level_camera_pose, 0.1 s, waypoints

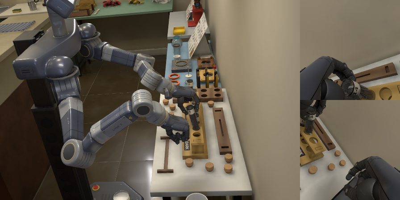R 20 712 917, 0 100 0, 94 0 34, 0, tips 17 47 121, 21 73 125, 5 33 83, -10 40 66, -21 39 59. L 93 737 1159, 20 98 6, -94 20 -26, 25, tips 15 -26 124, 24 -66 125, 6 -65 125, -10 -43 56, -22 -42 51. Base. Camera 929, -6 50 87, 99 11 0
R505678479500600500594500534000t500500500i500500500m500500500r500500500l500500500 L523684540520598506406520474025t500500500i500500500m500500500r500500500l500500500 B500500500

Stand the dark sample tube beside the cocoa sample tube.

Rt498500499i501501501 L525687540512599504404512473010t500491498i499504499m500506498l501501501
